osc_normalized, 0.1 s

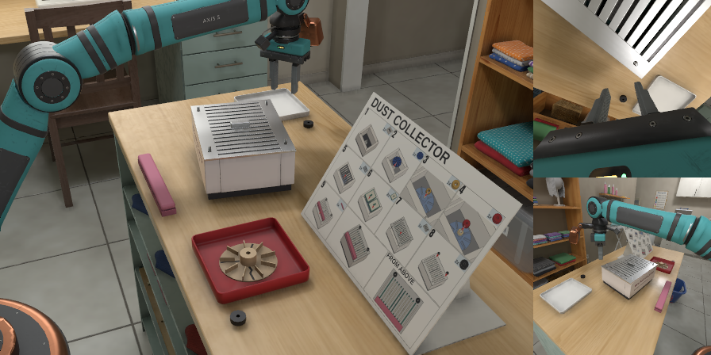R 873 -298 159, 0 0 -100, -31 95 0, 43. Camera -144 -1240 775, 60 59 -54, 70 -71 1

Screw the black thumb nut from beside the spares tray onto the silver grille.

[0.094, 0.009, -0.094, 0.000, 0.000, 0.209, 0.19]
